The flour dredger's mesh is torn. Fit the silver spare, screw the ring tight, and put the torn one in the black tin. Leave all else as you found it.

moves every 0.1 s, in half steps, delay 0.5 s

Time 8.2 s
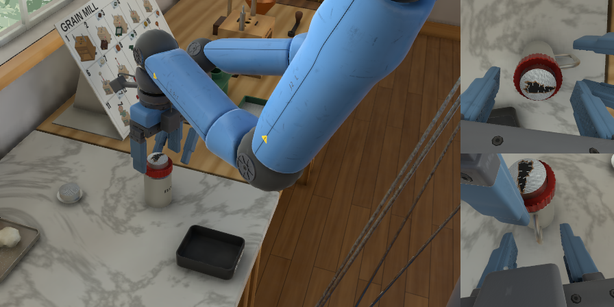C536 R475680491476571433406500534046e556609496 L471671478500600500563500577076e518618414

hold
hold
hold
hold
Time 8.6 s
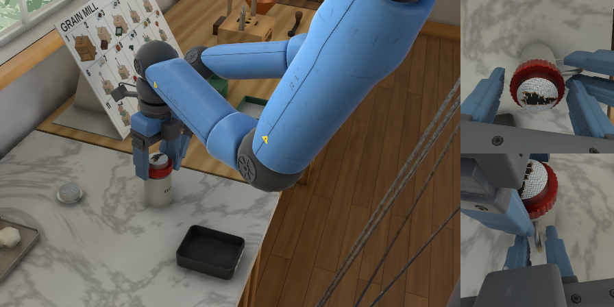C536 R475683489476571433406500534022e554608496 L471675478500600500563500577074e518618414

L500500500
hold
hold
L500500500500500500494
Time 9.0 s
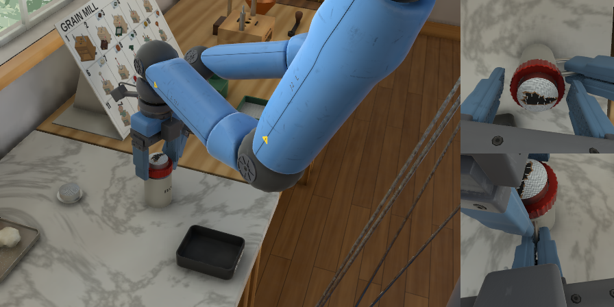C536 R475683488476570433406500534007e554608496 L471675478500600500563500577074e518618414

hold
L500498500
hold
hold
L500500500500500500477
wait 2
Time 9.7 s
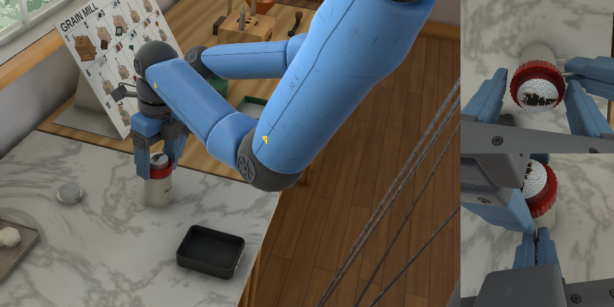C536 R475683488476571433406500534007e554608496 L471675478500600500563500577068e518618414

hold
L501500498500498500500
L501500498500488500500
L501500498500476500500
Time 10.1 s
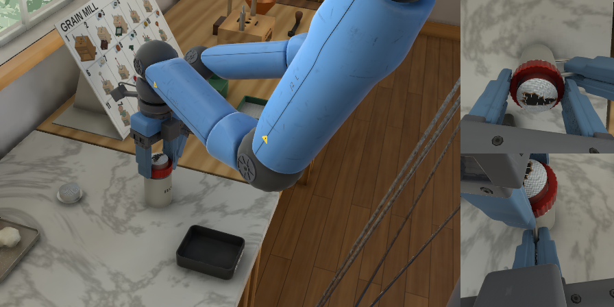C536 R474683488476570433406500534007e554608496 L471675478500600500563500577059e518618414

L500500500500458500500
L500500500500440500500
L500500500500420500500
L500498500500406500500
L500498500500402500500
L500498500500402500500
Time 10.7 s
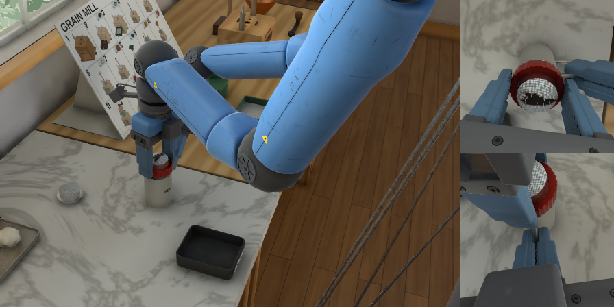C536 R474683488476571433406500534007e554608496 L471675478500600500556500583058e518618414

L500498500500400500500
L500498500500400500500
L500498500500400500500
L500498500500398500500
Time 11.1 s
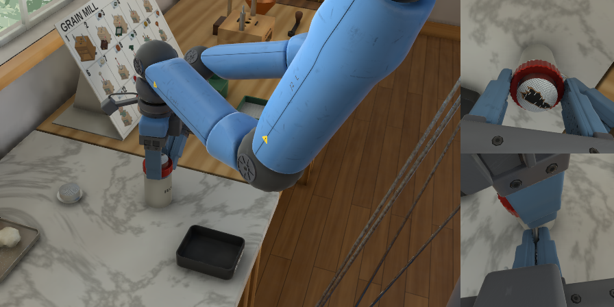C536 R474683488476570433406500534007e554608496 L471675478500600500500500600058e518618414

L500498500500400500500
L500498500500400500500
L500498500500400500500
L500498500500400500500
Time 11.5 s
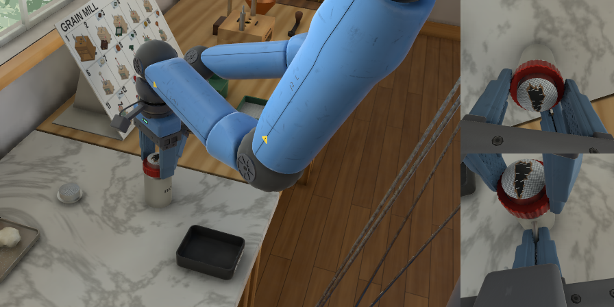C536 R474683489476571433406500534007e554608496 L471675478500600500431500572058e518618414

L500498500500400500500
L500498500500400500500
L500498500500400500500
L500498500500400500500
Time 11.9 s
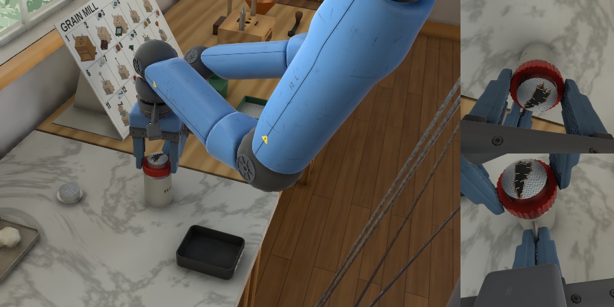C536 R474683489476571433406500535007e554608496 L471675478500600500400500503058e518618414

L500498500500398500500
L500498500500400500500
L500500500500400500500
L498500499500400500500
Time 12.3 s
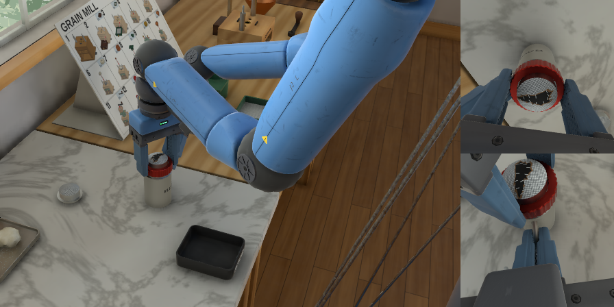C536 R474683489475571433406500535007e554608496 L471675478500600500426500433058e518618414

L498500499500400500500
L498500499500400500500
L498500499499400502500
L498500499499400502500
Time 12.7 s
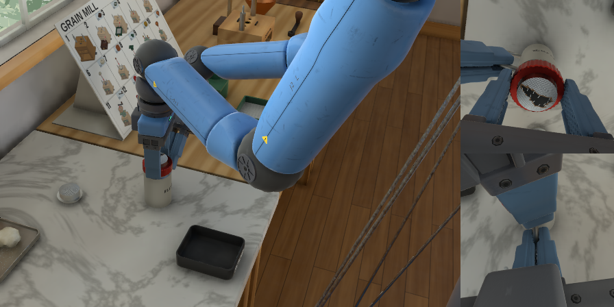C536 R474683489476571433406500535007e554608496 L471675478500600500494500400058e518618414

L499500497500398500500
L499498497500398500500
L501498498500400500500
L501500498500408500510
